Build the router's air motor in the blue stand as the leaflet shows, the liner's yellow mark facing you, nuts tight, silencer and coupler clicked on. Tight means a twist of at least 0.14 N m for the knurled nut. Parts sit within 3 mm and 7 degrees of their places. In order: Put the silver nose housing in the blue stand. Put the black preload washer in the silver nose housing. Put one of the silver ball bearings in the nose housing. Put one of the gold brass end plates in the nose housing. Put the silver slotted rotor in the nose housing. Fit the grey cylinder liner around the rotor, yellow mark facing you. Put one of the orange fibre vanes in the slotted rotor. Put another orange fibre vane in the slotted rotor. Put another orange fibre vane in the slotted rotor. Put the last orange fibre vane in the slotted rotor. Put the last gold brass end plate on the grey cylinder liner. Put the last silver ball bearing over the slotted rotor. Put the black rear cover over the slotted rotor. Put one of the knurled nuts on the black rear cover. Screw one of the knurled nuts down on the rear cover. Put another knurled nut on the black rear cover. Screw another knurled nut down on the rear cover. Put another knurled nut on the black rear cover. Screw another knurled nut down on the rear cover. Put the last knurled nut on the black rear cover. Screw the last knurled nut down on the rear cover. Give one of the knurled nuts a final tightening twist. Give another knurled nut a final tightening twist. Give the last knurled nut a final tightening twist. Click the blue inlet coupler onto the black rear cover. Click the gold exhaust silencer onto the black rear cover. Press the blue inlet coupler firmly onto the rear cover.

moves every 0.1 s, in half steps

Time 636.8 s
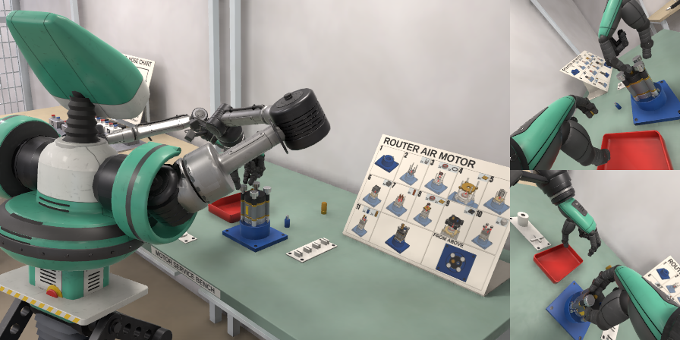C520 R491641608500600499550501587029t514525624i523568625m506569625r490540564l478540557e522576515 L493653647531594487414534537068t515495625i524412625m506412625r490460566l478461560e384622628

R500500500502404502500l500500502e529552443
R502500500501410504500
R500500500499412504500r500500501e518548483
R502498502500414502500l501499501e520566504
R502500502499412504500e519570520
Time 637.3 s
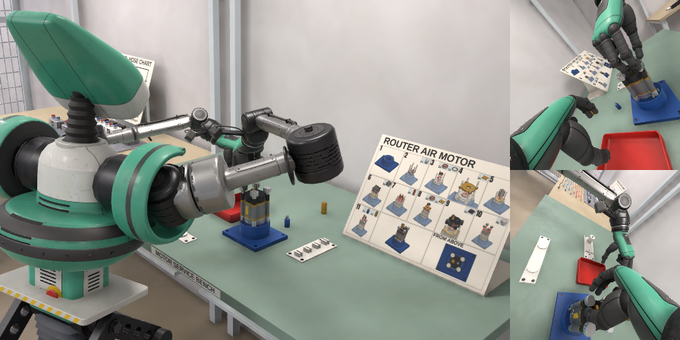C520 R491641609502600500466501594029t514525624i523568625m506569625r490540566l478540559e528590507 L493653647531594487414534537068t515495625i524412625m506412625r490460566l478461560e384622628

R502502500499406504500
R502500498499402504500
R500500500497398504500
R498500502497396504500e483512586
R498502502498394502500
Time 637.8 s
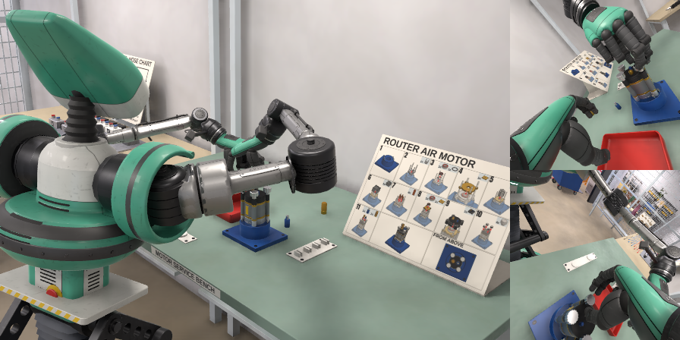C520 R491641609500600500404500529029t514525624i523568625m506569625r490540566l479539560e527598523 L494653647531594487414534537068t515495625i524412625m506412625r490460566l478461560e384622628

R498504500498394502500e466504593
R498504500498396502500
R498506500498406502500e456490579
R498504500498444502500
R498500500498480500500
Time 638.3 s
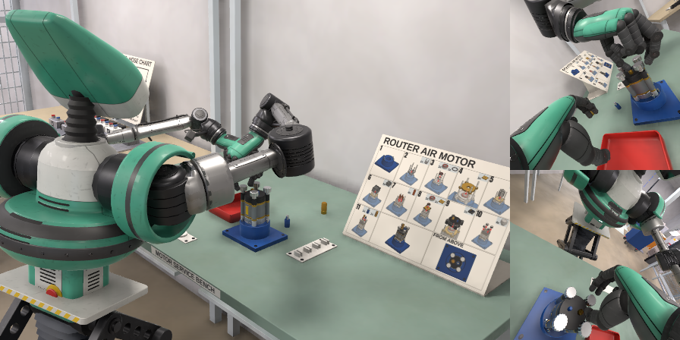C520 R491642609499600501414499449029t514525624i523568625m506569625r490540566l479539560e518598542 L493653647531594487414534537068t515495625i524412625m506412625r490460566l478461560e385622628

R500500498
hold
hold
hold
R498502500t501505500i500496500m500495500
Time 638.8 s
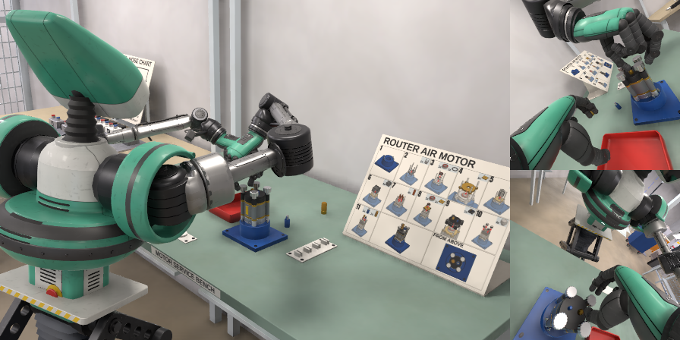C520 R491642609499600500415500447029t514525624i523568625m506569625r490540566l479539560e518598543 L493653647531594487414534537068t515495625i524412625m506412625r490460566l478461560e384622628

R500504500
Ri500495500m500495500
Rt500504500i500495500m500495500
Ri500495500m500495500
R498498500500508500500t500504500
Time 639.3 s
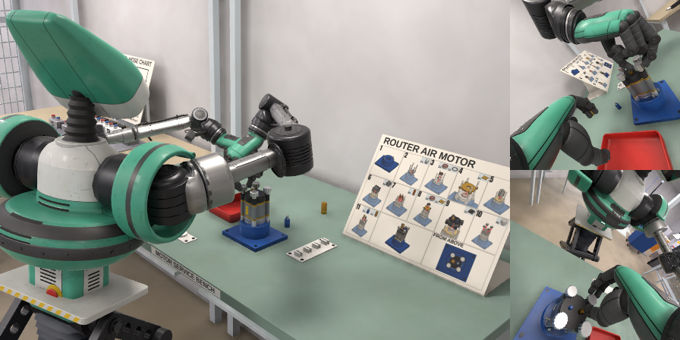C520 R491643609499600500415500447017t515530624i524562626m506562626r490540566l479539560e518598543 L493653647531594487414534537068t515495625i524412625m506412625r490460566l478461560e384622628

R500500498500544498500t500504499i500499499m500498499
R500500498500584498500t501512496i499496498m500496497r500500497l500500498
R500500498500602500500t502518493i499492497m499493496l500500497e541498414
R500498498502604500500t503518493m499492496
R500498498502606500500t503518494i499491497m499491496r500500497l501500497e529490404
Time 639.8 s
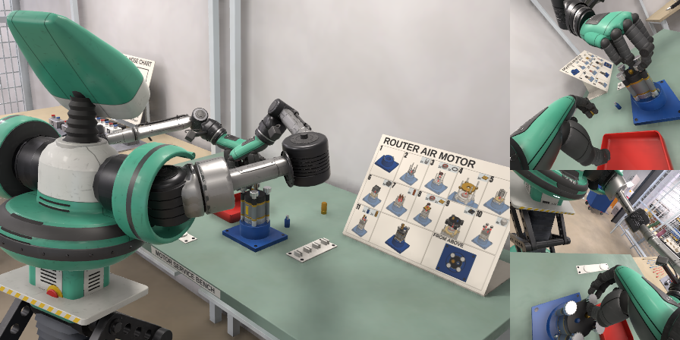C520 R491643609501600499401501516013t514533623i524561625m506561625r491540563l479539557e526598526 L494653647531594487414534537068t515495625i524412625m506412625r490460566l478461560e384622628

R500498498502606500500i498491497
R498496498502604498500m500491497r500500497l501501498
R500498500502600498500r499500497l500500498e502474435
R500498500502596500500
R500498500502592500500r500501497l500500498
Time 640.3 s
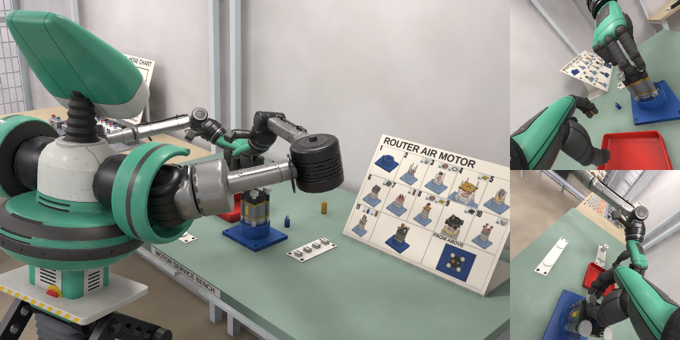C520 R491643609500600499456500590013t515533624i524561625m506561625r490540559l479539554e529593507 L493653647531594487414534537068t515495625i524412625m506412625r490460566l478461560e384622628

R498498500500590498500
R500498500500590498500e489466512
R500498500500592498500r499501498l500501499
R500498500500598498500
R500498500500604498500e471454576
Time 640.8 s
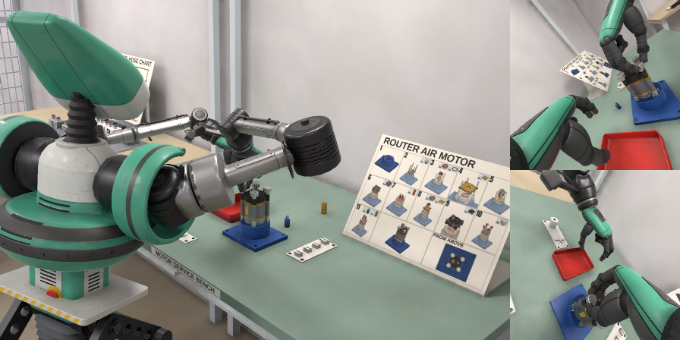C520 R491643608499600500541501591013t515533624i524561625m506560625r490541557l479540552e526585512 L493653647531594487414534537068t515495625i524412625m506412625r490460566l478461560e384622628

R500498500500606498500r500502499l500501499
R500498500498606498500e453458595
R500498500498606498500
R500498502498606498500e446482591
R498498500498604498500
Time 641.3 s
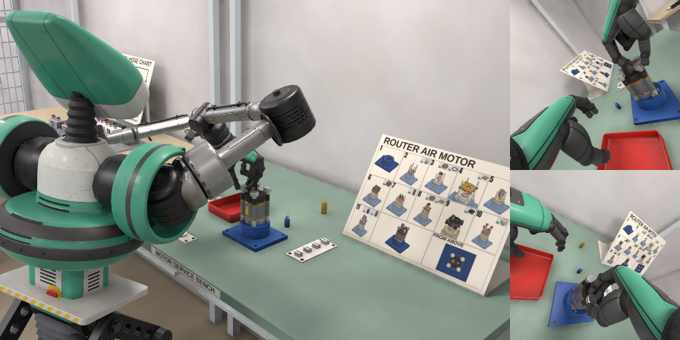C520 R491643609499600501599500515013t515532624i524560625m506560625r490543556l478541551e514576536 L493653647531594487414534537068t515495625i524412625m506412625r490460566l478461560e384622628

R498498500498604498500e444488571
R500498500498606500500e436476559
R500498498500592500500e449484545
R498498498500552500500
hold
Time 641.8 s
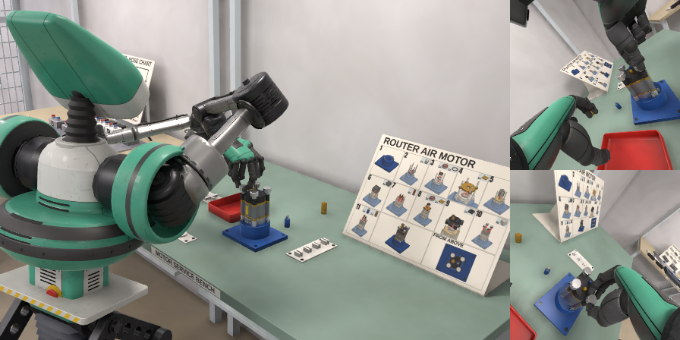C520 R490644609500600500579500439013t515532624i524561625m506560625r490543556l478541551e502573550 L493653648531594487414534537068t515495625i524412625m506412625r490460566l478461560e384622628

hold
hold
hold
R500496500t502510497i499495498m500495498
Rt500501500i500499500m500499500e492488498
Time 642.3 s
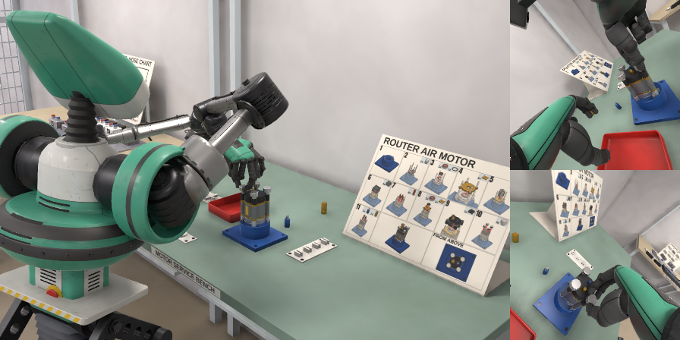C520 R490644609500600500579500438013t515532624i524561625m506560625r490543556l478541551e502573550 L493653647531594487414534537068t515495625i524412625m506412625r490460566l478461560e384622628

R500494498t500499500i500501500m500501500
R500494498500494500500t500499500i500502500m500502500e491484496
R500492500500458500500t500499500i500502500m500502500e500476478
R500490500500418502500t500498500i500503500m500503500e519474455
R500492498500398502500t500495500i500505500m500506500r500499502l500499502e542490441
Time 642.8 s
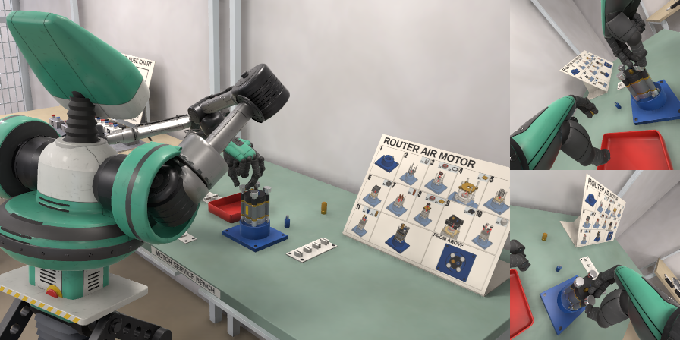C520 R490642609500600500597500475020t515529624i524564625m506564625r490543556l478541551e502568545 L493653647531594487414534537068t515495625i524412625m506412625r490460566l478461560e384622628

R500496498500396502500i500505500r500498506l501498505e552500433
R500498498502396500500r500499504l500499504
R500500500502396500500r500497504
R500500500500396502500r500498504l500500502e556526411
R500500498500396502500
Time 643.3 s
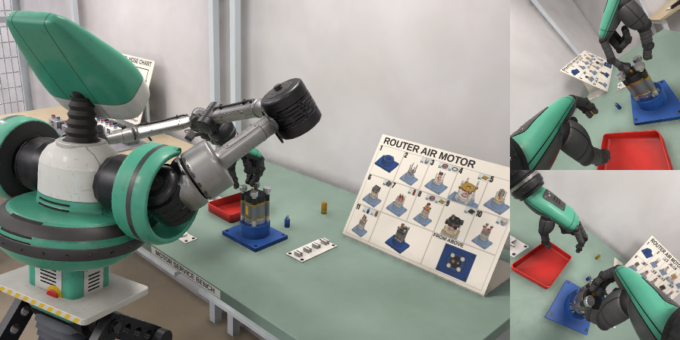C520 R491641609500600499573501568028t515525624i524568625m506568626r490539563l478540556e516571524 L493653647531594487414534537068t515495625i524412625m506412625r490460566l478461560e384622628

R500500498500396502500e547546413
R500500498500398502500r500500502l500500502
R500500500501402504500
R500500500501410504500r500501501e520544461
R502500500502414502500r500501501l501500501e518550481
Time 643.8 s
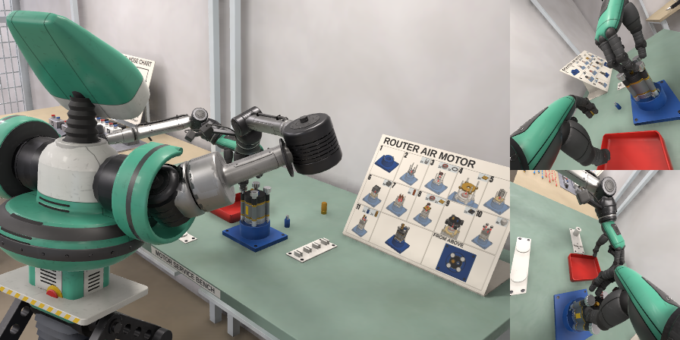C520 R491641608501600500490500600028t515525624i524568625m506568626r490540565l478540558e526583507 L493653647531594487414534537068t515495625i524412625m506412625r490460566l478461560e384622628

R502500502500414502500e520564502
R502500500499410504500e518572524
R502502500497404504500l500499501
R502502500497398504500
R500498500499394504500
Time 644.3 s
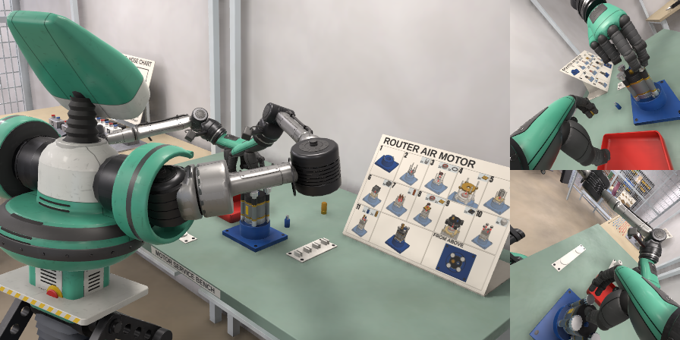C520 R492641609501600500416501554028t515525624i524568625m506568626r490540566l479539560e529597514 L494653647531594487414534537068t515495625i524412625m506412625r490460566l478461560e384622628

R498500500499394504500
R498502500497396504500e474508593
R498504500498396502500
R498504500498394502500e457496594
R498506502496408501500
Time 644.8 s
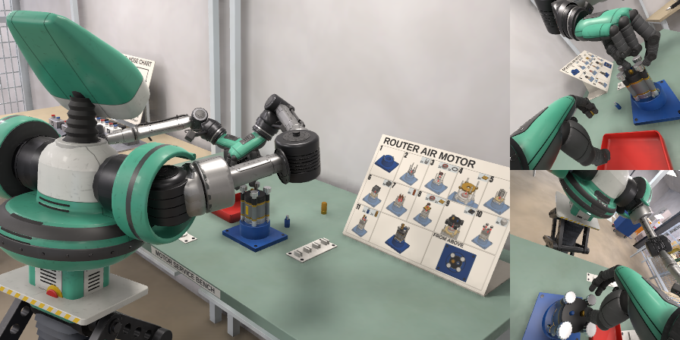C520 R491642608500600501405500469028t515525624i524568625m506568626r490540566l479539560e522600537 L493653647531594487414534537068t515495625i524412625m506412625r490460566l478461560e384622628

R498502502496448499500
hold
hold
hold
R498500500
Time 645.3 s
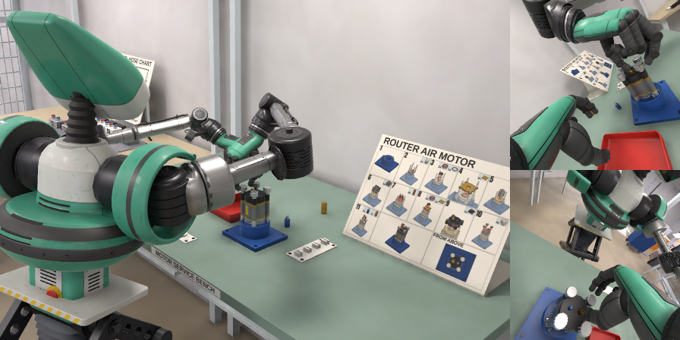C520 R491642608500600500415500448028t515525624i524568625m506568626r490540566l479539560e518600543 L493653647531594487414534537068t515495625i524412625m506412625r490460566l478461560e384622628

hold
hold
R498500500
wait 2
R500502500m500498500
R500504500t500506500i500494500m500495500
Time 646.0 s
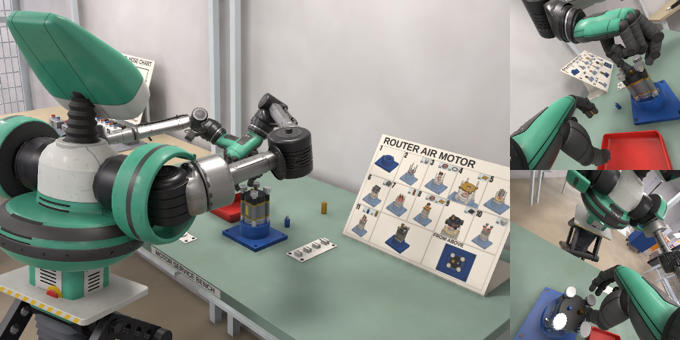C520 R491643609500600500415500448028t515525624i524568625m506568625r490540566l479539560e518600543 L493653647531594487414534537068t515495625i524412625m506412625r490460566l478461560e384622628

Rt500509500i500491500m500495500
Rt500504500i500496500m500495500
Rt500504500i500496500m500495500
R498500498500506500500t501505498i499498499m500497498r500500499l500500499
R498500498500542500500t501513496i499494498m500495497r500500497l501500498e519492465
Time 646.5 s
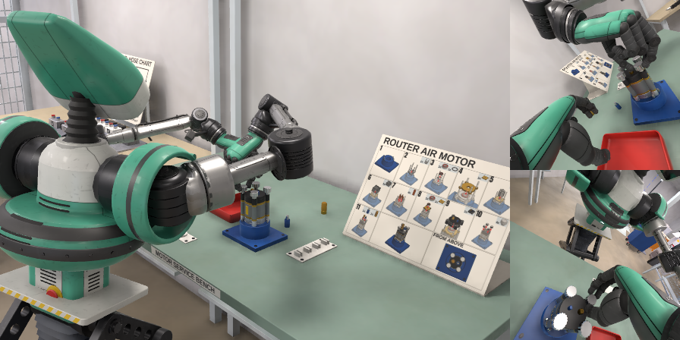C520 R491643609500600500414500450016t515530624i524562625m506561625r490540566l479539560e518600543 L493653647531594487414534537068t515495625i524412625m506412625r490460566l478461560e384622628

R500500498502582498500t502519493i498492497m500493496l501500497
R500498498502602498500r500500497
R500498498502606500500m500493497r500500497l501500497e537494405
R498498500502606500500i499492497r500500497
R498498500502606500500r500500497l501501498
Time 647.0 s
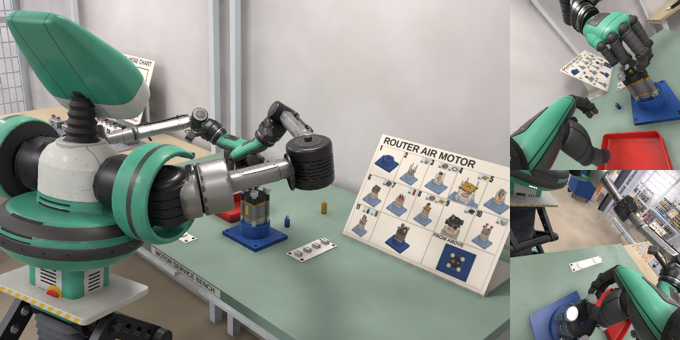C520 R491643609501600499406501535013t513532623i523561625m506560624r490540561l479539555e527598522 L494653647531594487414534537068t515495625i524412625m506412625r490460566l478461560e384622628

R498498498502604500500t504517495i499492498r500500497l500500498e514482419
R498498500502602500500
R498498500502596498500r500501497l500500498
R498498500502590498500
R498498500502590498500e494470491
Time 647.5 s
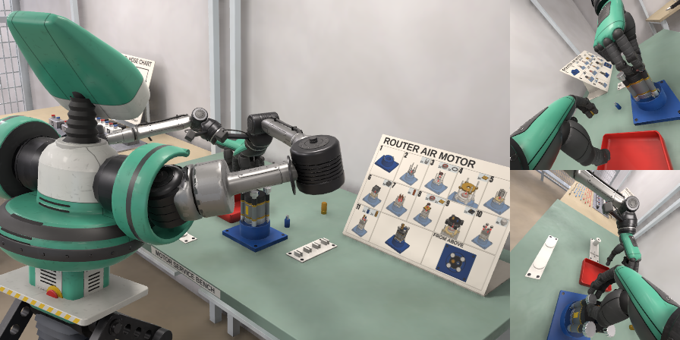C520 R491643609500600499472501596013t513532624i524560625m506560624r491541557l479539552e529593507 L493653647531594487414534537068t515495625i524412625m506412625r490460566l478461560e384622628

R498498500500592498500t505518494r499501499l500501499
R498498502500594498500
R498500502500598498500e481460557
R498498502502602498500t505517494i498492497r500502499l500501499
R498498502501606496500e464458589
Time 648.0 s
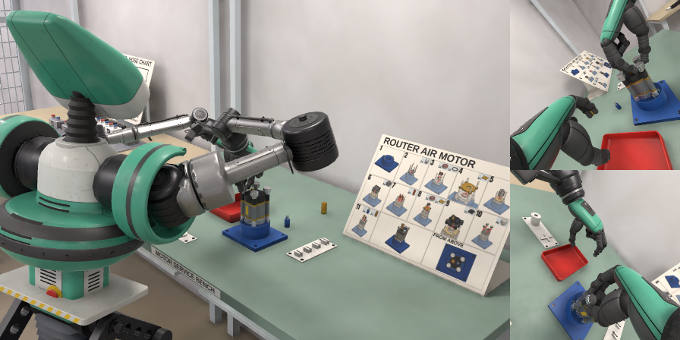C520 R491643608499600500558501582013t514532624i524561625m506560624r490542556l479541551e525584517 L494653647531594487414534537068t515495625i524412625m506412625r490460566l478461560e384622628

R498498502499606496500e455460597
R497498504499606496500
R497498504500606498500e448484592
R498498502500606498500e441482582
R498498502498606498500e436472569
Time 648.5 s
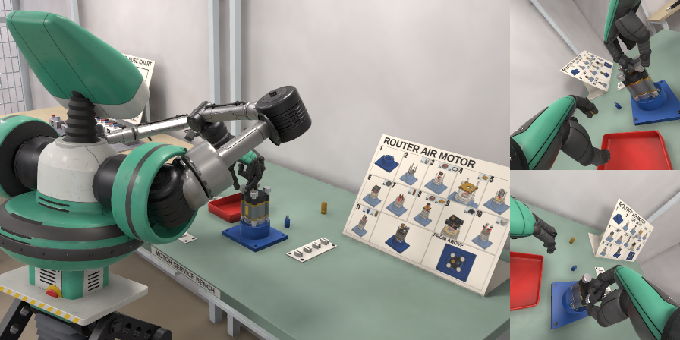C520 R490644608499600500600501496013t515533624i524561625m506560624r490543556l478541551e512577540 L493653647531594487414534537068t515495625i524412625m506412625r490460566l478461560e384622628

R498498502498606498500e429468562
R500498502498592498500e442478546
R500496500500552498500
hold
R500498500500502500500t503515495m499492497l500501500
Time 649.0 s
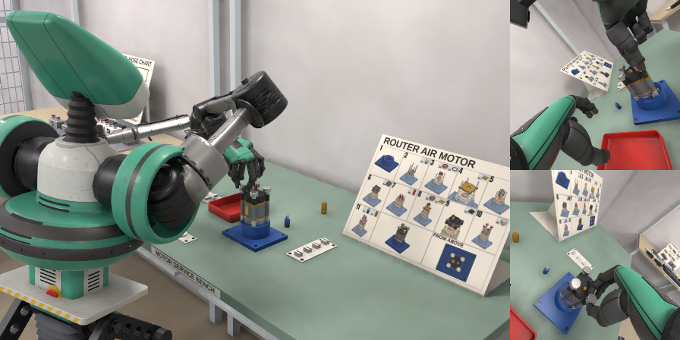C520 R490644609500600500579500438013t515533624i524562625m506560624r490543556l478541551e501572550 L493653647531594487414534537068t515495625i524412625m506412625r490460566l478461560e384622628

Rt503510497i499493498m499495498
Rt502507499i499496499m500497499
R500496500t500502500i500499500m501499500l500499500
Rt500499500i500501500m501501500
R500496500i500501500m500501500
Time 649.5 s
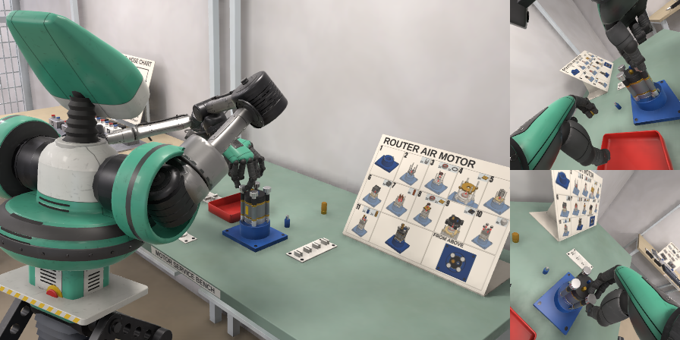C520 R490644609500600500579500438016t515531624i524563625m506561625r490543556l478541551e501572550 L493653647531594487414534537068t515495625i524412625m506412625r490460566l478461560e384622628

R500494500500488500500t500499499i500502499m500502499
R500492500500448500500t500498500i500502500m500502500e509482475
R500490500500412502500t500495500i500505500m500506500r500499502l501500501e523476454
R500492498500398502500m500506500r500497504l501499503e536482440
R500498498500396500500r500499505l501498506e544490431
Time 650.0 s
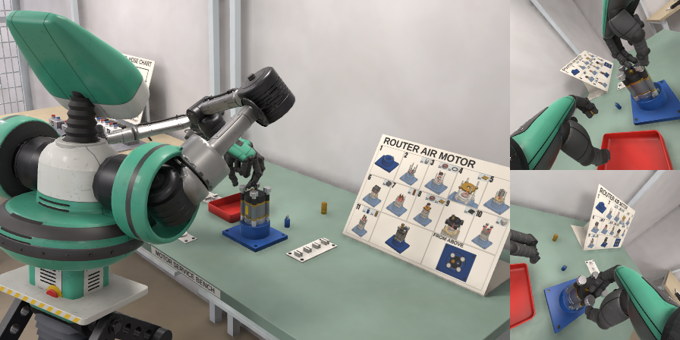C520 R490642609499600500599501489026t515527624i524567625m506567625r490542558l478541552e506568541 L493653647531594487414534537068t515495625i524412625m506412625r490460566l478461560e384622628

R500500498500396500500m500502500r500499503l500500504
R500500498500396502500r500500502l500500503e555516415
R500500498500396502500r500500502l500500502
R500500498502396502500r500500502e550538410
R500500500502396502500r500500502l500500502
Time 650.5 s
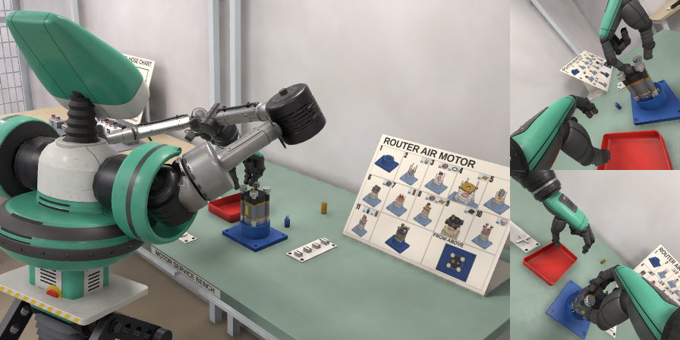C520 R491642609500600499563501577028t515525624i524568625m506569625r490541562l478539557e520574519 L493653647531594487414534537068t515495625i524412625m506412625r490460566l478461560e384622628

R500500500500398502500r500500502
R502500500499404504500r500500502l501500502
R502500500501410504500r500500502
R502498500501414504500e518550483
R502498500500414502500r500499501e518560503
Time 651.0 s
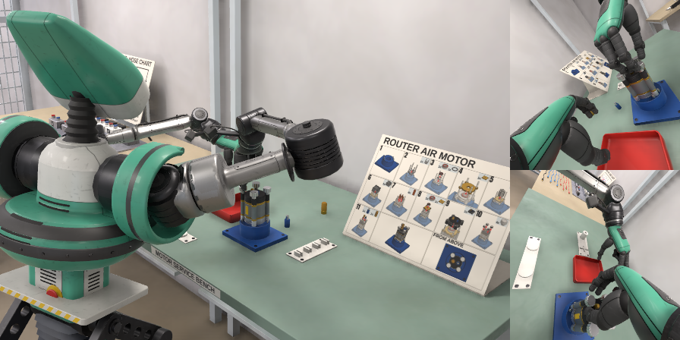C520 R491641609501600500479501598028t515525624i524568625m506569625r490541565l479539560e527587506 L493653647531594487414534537068t515495625i524412625m506412625r490460566l478461560e384622628

R502500500500412502500e516564523
R502502500499406504500
R500502500497400504500
R500500500497396504500
R498500500499396504500e482508584
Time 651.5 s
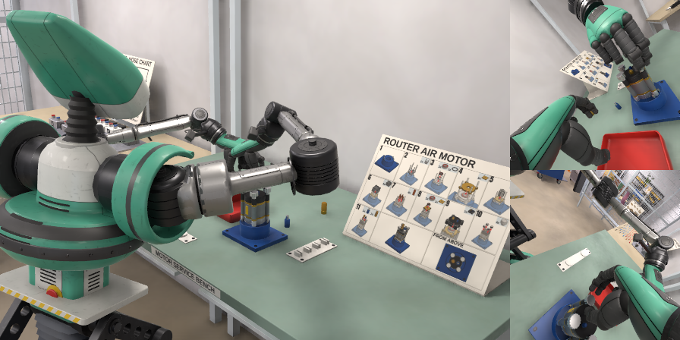C520 R491641609501600500410501544028t515525624i524568625m506569625r490540566l479539560e528599519 L494653647531594487414534537068t515495625i524412625m506412625r490460566l478461560e384622628

R498502500500396502500
R498504500498394500500
R498506502496394501500e455500595
R498506502496412501500
R498502500498452500500
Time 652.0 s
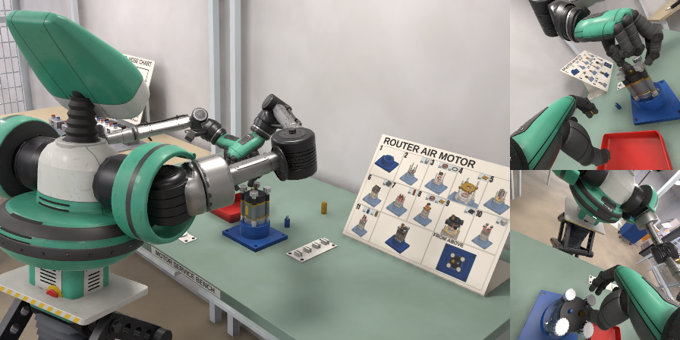C520 R491643609499600500412499453028t515525624i524568625m506569625r490540566l479539560e519599542 L493653647531594487414534537068t515495625i524412625m506412625r490460566l478461560e384622628

hold
hold
hold
hold
R500500502
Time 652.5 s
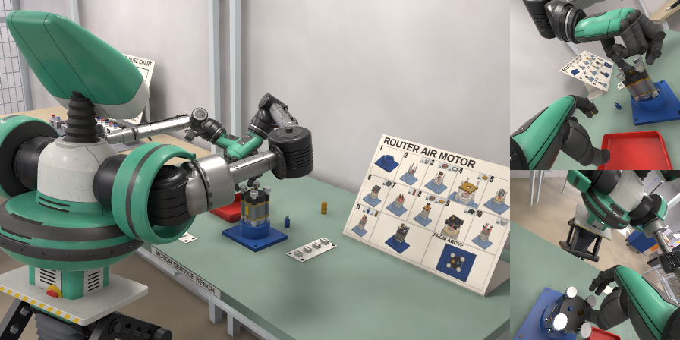C520 R491643608499600500415500448028t515525624i524568625m506569625r490540566l479539560e518599543 L493653647531594487414534537068t515495625i524412625m506412625r490460566l478461560e384622628

hold
hold
R502500498i500499500
R500502500t500506500i500495500m500494500
R500502500t500509500m500490500
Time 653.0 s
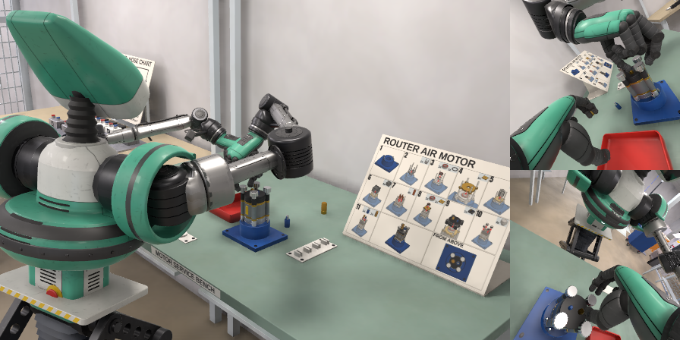C520 R491643609500600500415500448026t515526624i524567625m506568625r490540566l479539560e518600543 L493653647531594487414534537068t515495625i524412625m506412625r490460566l478461560e384622628

Rt500503500i500495500m500494500e500494500
Rt500498500i500495500m500496500
R498500500500506500500t501502500i500499500m500499500
R500500498500544500500t501510498i499497499m500496499r500500498l500500498
R502500498500584498500t502518495i499494498m499493497r500500497e536496430
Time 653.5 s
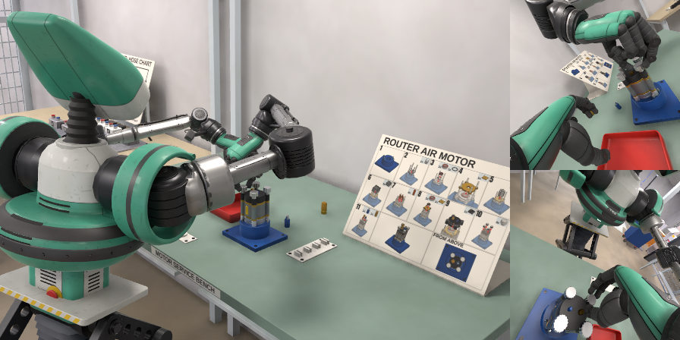C520 R491643609500600500408500460016t515530624i524562625m506561625r490540565l479539559e520599540 L493653648531594487414534537068t515495625i524412625m506412625r490460566l478461560e384622629

R503500496500602498500t502514496i499495498l501500497
R500498498502604500500t503514496i499493498m499493497r500500497
R498498498502606500500t503515495i498492497m500492496r500500497l501500498e529490404
R500498500502606500500t503516494m500492496l500500498 Le500506502
R500498500502604500500t503518494i498491497m500490496r500500497l500500498
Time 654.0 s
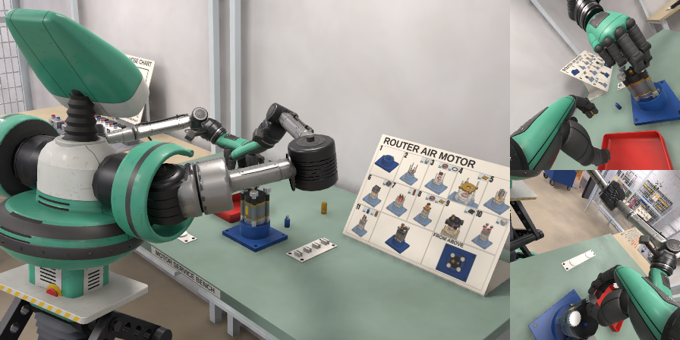C520 R491643609500600499415501553013t514533624i523561625m506561624r490540561l479539555e528597517 L494652647531594487414534537068t515495625i524412625m506412625r490460566l478461560e385622628

R498498500502602498500m500491497l500500498e504478436
R498498500502596498500
R498498500502590500500i499491497r500501498l500501498
R500500500500588500500e493472493
R500500500500590498500
